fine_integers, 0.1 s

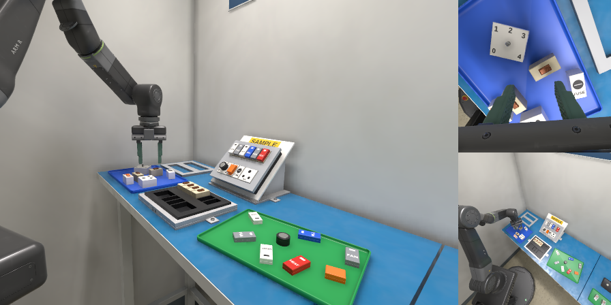R 575 -4 68, 0 0 -100, 64 -77 0, 53. Camera -59 -587 248, 90 40 -17, 41 -91 4
57459,-437,6778,29558,10598,-3,5303

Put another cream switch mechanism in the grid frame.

55827,-171,6888,31012,4897,-8,5303
